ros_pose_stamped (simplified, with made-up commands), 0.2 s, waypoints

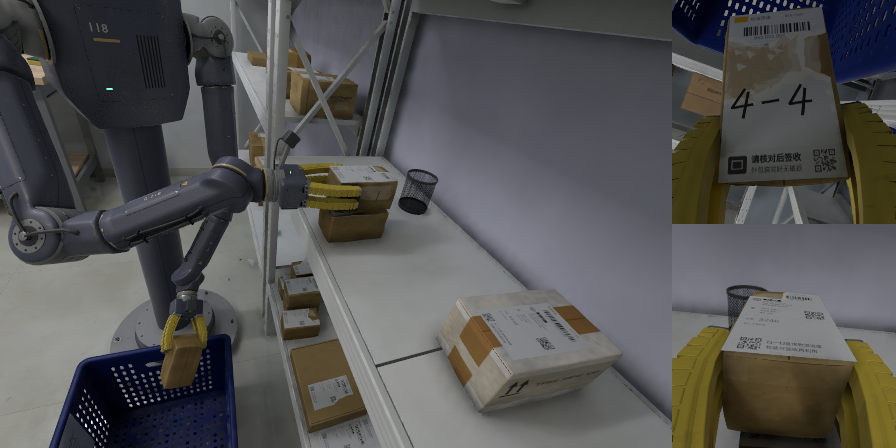R 686 171 1102, 48 88 -3, 88 -48 0, 78. L 399 -117 474, 76 -49 -41, 32 85 -42, 80. Camera 1019 -312 1395, -48 67 -56, 74 66 15
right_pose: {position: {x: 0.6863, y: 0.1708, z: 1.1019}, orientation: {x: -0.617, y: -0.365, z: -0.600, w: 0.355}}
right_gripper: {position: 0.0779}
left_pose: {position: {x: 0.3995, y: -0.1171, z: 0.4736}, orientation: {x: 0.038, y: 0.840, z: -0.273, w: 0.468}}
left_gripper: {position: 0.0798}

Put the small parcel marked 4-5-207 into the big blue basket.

right_pose: {position: {x: 0.6863, y: 0.1706, z: 1.1020}, orientation: {x: -0.617, y: -0.365, z: -0.600, w: 0.355}}
right_gripper: {position: 0.0732}
left_pose: {position: {x: 0.3975, y: -0.1168, z: 0.4256}, orientation: {x: 0.111, y: 0.886, z: -0.263, w: 0.365}}
left_gripper: {position: 0.0701}
